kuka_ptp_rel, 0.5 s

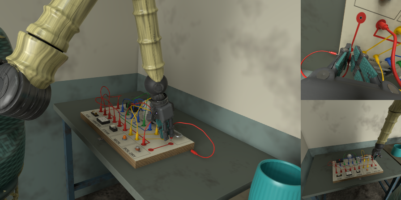R joints 150 13 -21 133 25 4 -21, 551 -453 86, 27 -15 -95, 49 87 0, 11. Torso joints 574. Base. Camera -362 -818 566, 85 42 -33, 46 -89 5

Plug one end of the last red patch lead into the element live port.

PTP_REL {A1 -0.68, A2 0.37, A3 0.25, A4 -0.42, A5 -0.05, A6 0.34, A7 0.04}
GRIP(0.0)
